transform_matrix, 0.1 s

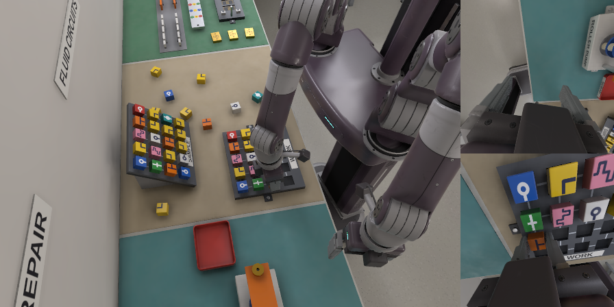R 321 116 31, -16 3 -99, -18 -98 0, 35. L 266 401 167, -1 -1 -100, 91 -42 0, 94. Base. Camera 572 498 868, -17 -52 -84, -94 34 -2
right matrix: 0.972 -0.175 -0.156 0.321 -0.173 -0.984 0.030 0.116 -0.159 -0.002 -0.987 0.031; gripper: 0.035
left matrix: 0.425 0.905 -0.007 0.266 0.905 -0.425 -0.012 0.401 -0.014 -0.001 -1.000 0.167; gripper: 0.094
base: 0.000 0.000 0.000

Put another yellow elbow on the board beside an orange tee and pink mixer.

right matrix: 0.972 -0.176 -0.157 0.321 -0.173 -0.984 0.032 0.117 -0.160 -0.004 -0.987 0.044
